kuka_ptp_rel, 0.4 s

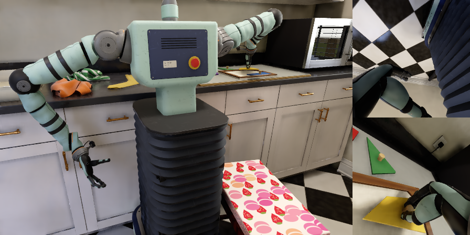R joints 52 113 -71 87 -105 40 -144, 424 -679 971, 3 -2 -100, 75 -66 4, 8, tips 12 27 105, 18 47 106, 3 48 105. L joints 1 74 -74 100 -95 63 -128, -40 306 670, -59 -81 -3, 38 -31 87, 81, tips 13 10 103, 18 -89 104, 3 -89 105. Torso joints 230. Base. Camera -840 304 1201, 87 -32 -37, -35 -94 0

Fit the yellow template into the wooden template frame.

R: PTP_REL {A1 0.34, A2 -1.93, A3 4.03, A4 -4.97, A5 -12.57, A6 16.43, A7 13.19}
R: GRIP(0.0)
R: SET_index({index_x 0.2, index_y -1.1, index_z -0.2})
R: SET_middle({middle_x -0.1, middle_y -1.0, middle_z -0.4})
L: PTP_REL {A1 0.05, A2 -0.03, A3 0.00, A4 -0.03, A5 -0.01, A6 0.06, A7 0.02}
